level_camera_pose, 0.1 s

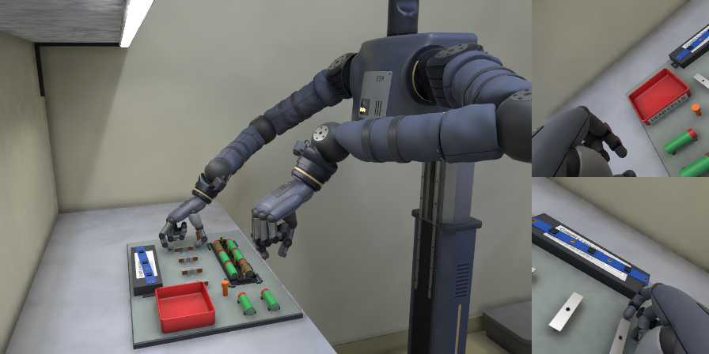R -220 457 1115, 4 98 -19, -95 -2 -31, 37, tips 15 11 113, 15 83 114, 7 44 74, -10 40 65, -21 39 59. L 10 323 773, 0 100 0, 95 0 31, 7, tips 15 -31 124, 16 -62 125, 6 -43 74, -10 -40 66, -21 -39 60. Base. Camera 477, 0 23 97, 100 1 0
R445614529504598481405498469037t500500500i500500500m500500500r500500500l500500500 L503581443500600500595500531007t500500500i500500500m500500500r500500500l500500500 B500500500

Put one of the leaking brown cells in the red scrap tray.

R445611529504598481405498469038t500499500i500500499 L502582445501600500595499531007
